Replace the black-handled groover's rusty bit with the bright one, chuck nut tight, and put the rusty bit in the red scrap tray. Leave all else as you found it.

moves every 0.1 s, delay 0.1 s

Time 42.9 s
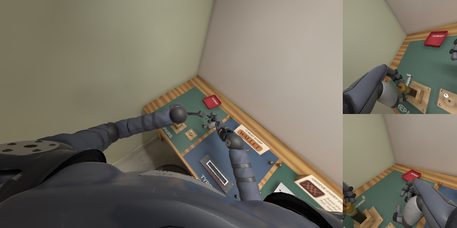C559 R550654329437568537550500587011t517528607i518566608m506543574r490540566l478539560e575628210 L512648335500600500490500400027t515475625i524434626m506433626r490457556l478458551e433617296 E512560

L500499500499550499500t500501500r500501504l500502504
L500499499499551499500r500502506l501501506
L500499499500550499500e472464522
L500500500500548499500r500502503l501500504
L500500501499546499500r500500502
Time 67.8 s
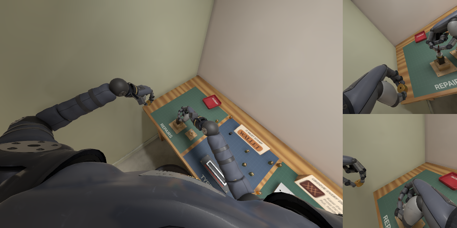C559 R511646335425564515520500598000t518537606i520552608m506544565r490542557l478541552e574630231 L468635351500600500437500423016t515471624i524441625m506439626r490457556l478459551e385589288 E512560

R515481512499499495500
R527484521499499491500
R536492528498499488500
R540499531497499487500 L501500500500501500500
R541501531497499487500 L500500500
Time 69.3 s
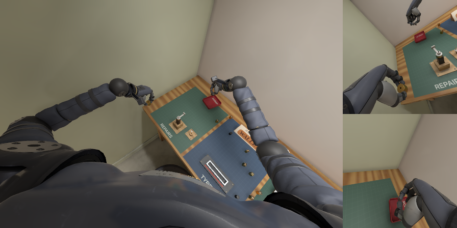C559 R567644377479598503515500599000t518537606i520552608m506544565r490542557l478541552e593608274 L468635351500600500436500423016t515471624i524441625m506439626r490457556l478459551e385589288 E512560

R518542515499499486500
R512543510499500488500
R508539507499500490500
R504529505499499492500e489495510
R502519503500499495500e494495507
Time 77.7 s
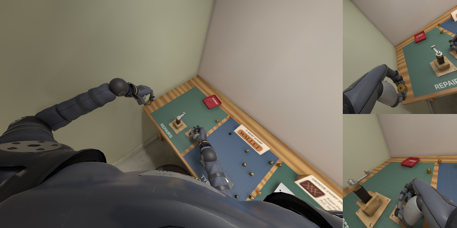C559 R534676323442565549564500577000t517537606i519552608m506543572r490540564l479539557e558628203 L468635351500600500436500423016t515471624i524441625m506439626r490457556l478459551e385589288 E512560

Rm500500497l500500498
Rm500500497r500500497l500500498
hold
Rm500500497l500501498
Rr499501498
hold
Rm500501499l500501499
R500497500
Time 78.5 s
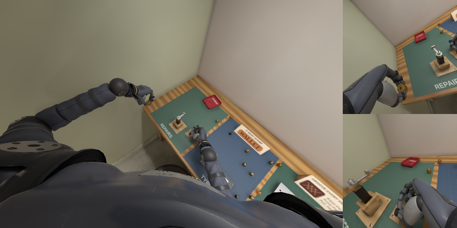C559 R534676323442565549564500577000t518537606i520551608m506543565r490540558l479540553e558628203 L468635351500600500436500423016t515471624i524441625m506439626r490457556l478459551e385589288 E512560

R500491500m500501499r500502499
R500485499
R499478500500499501500
R498469502500496501500
R497459504500492500500e534500507
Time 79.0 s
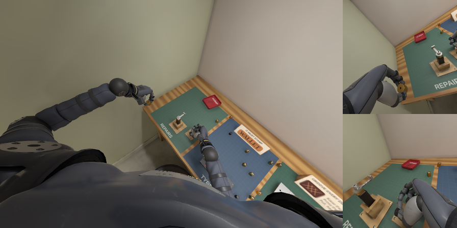C559 R534670323441564549564500577000t518537606i520551608m506545564r490542557l478541552e559627202 L468635351500600500436500423016t515471624i524441625m506439626r490457556l478459551e385589288 E512560

R496453504500489500500e544499515
R495451505500487500500
R489454508500485500500
R480459512500483500500
R471473516500483500500
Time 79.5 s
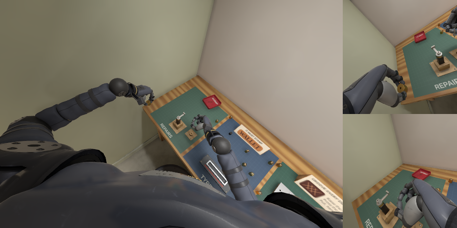C559 R530645326432564536546500589000t518537606i520551608m506545564r490542557l478541552e579627212 L468635351500600500436500423016t515471624i524441625m506439626r490457556l478459551e385589288 E512560

R464491520500484500500
R465503520500487501500
R472507516500491501500
R482509510500494500500
R492510504
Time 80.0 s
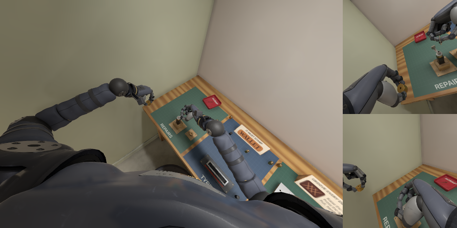C559 R513640334425564517522500598000t518537606i520551608m506545564r490542557l478541552e583627233 L468635351500600500436500423016t515471624i524441625m506439626r490457556l478459551e385589287 E512560

R498508501
hold
R500501500
hold
hold
hold
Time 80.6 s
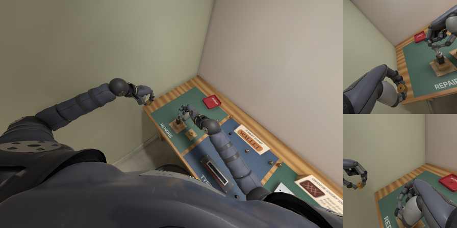C559 R511644335425564515519500598000t518537606i520551608m506545564r490542557l478541552e582628235 L468635351500600500436500423016t515471624i524441625m506439626r490457556l478459551e385589288 E512560

R500500500500500502500
R500501500500500504500
R501502500500500504500
R501504500
R500505500
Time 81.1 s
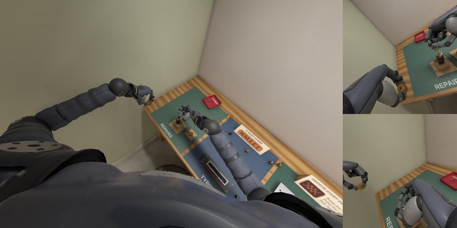C559 R511644336422561515519501598000t518537606i520551608m506545564r490542557l478541552e582627235 L468635351500600500436500423016t515471624i524441625m506439626r490457556l478459551e385589288 E512560

R500506500
R500505500
R500505500 Lt501484496i498508497
R500506499
R500506499
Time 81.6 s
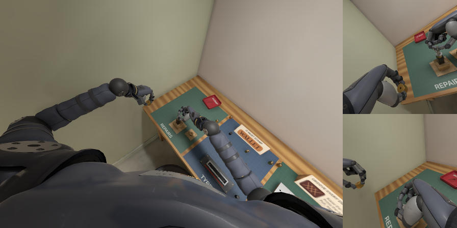C559 R511647336422561515519501598000t518537606i520551608m506545564r490542557l478541552e583627235 L468635351500600500436500423017t515471624i524441625m506439626r490457556l478459551e385589288 E512560

R500504500
hold
hold
hold
Rt500502499i500498499
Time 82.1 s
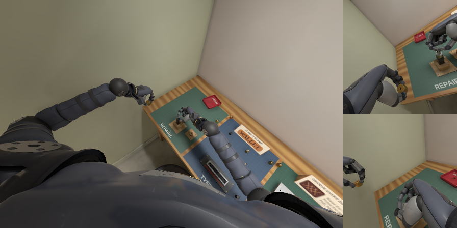C559 R510649336422561515519501598000t518537606i520551608m506545564r490542557l478541552e582627234 L468635351500600500436500423017t515471625i523441625m506439626r490457556l478459551e385589288 E512560

Rt501500500i500499500
Rt500498500i500502500
Rt500497500i500503500 L502499499500499500500
Rt500496500i500504500 L508499497500496500500
R501500500t500493501i499511500m500499502r500500502l500500502 L517498494500492500500
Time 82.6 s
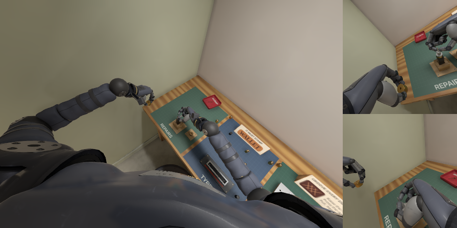C559 R511648336422561515519501598000t518534606i519554608m506545564r490542557l478541552e582627234 L468635350500600500437500422017t515471625i523441625m506439626r490457556l478459551e385589288 E512560

R506497499t499493500i498511500m500499505 L528497490500487500500
R512494497t499497500m500499507r500498506l500498505 L536495487500483500500
R518492496500501500500t500499500m500500506 L542494485500479500500e545532516
R525492495500502499500m500500505r500500504l500500503 L546494484500478500500
R535497493499505498500r500500502l501500502 L547494483500478500500
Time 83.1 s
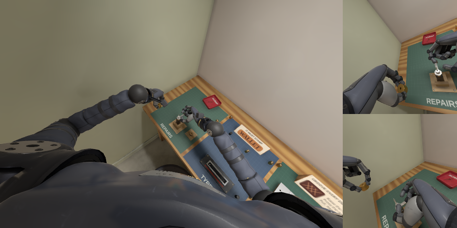C559 R516646335423561516520501598011t517528606i517565608m507543571r490540563l478539557e586626233 L486633344500600500464500407017t515471625i523441625m506439626r490457556l478459551e400602293 E512560

R542504491499509498500r500500502 L547496483500477501500
R546510491499513497500 L545497484500476501500
R545514491499514496500r500500502l500500501 L541499484500475500500
R540514492499513496500m500500501r500500501e499497474 L528502489500476500500
R533512494500511497500e498498480 L515505496501478500500e546518476
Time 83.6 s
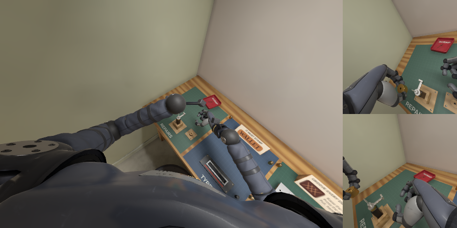C559 R540650331431566529540501592011t518528606i517565608m507543574r490541566l479539559e591624220 L510631335501600500508500400017t515471625i523441625m506439626r490457556l478459551e436616297 E512560

R523509496500508497500e496499486 L505507500500484500500e539522463
R515506497499506498500 L500507499499489501500e528516467
R507503498 L498503500500494501500e513507483
L499501500
R500500501
